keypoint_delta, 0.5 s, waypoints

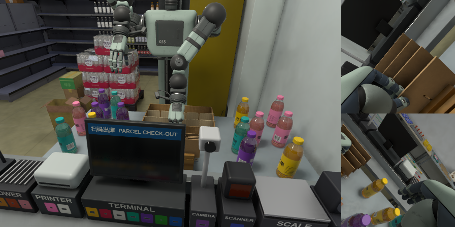R -187 215 753, 0 100 0, -12 0 -99, 81, tips 13 -10 103, 18 89 104, 3 90 105, -11 90 102. L 11 420 585, -2 99 -17, 6 17 98, 0, tips 13 -37 103, 17 -45 106, 4 -47 105, -10 -49 101. Base. Camera 468, 0 49 87, 100 0 0

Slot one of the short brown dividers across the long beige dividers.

R500500501501500499501499499 L501453509496501505487500498t506466475i498527485m500512494r500504498 B500500500
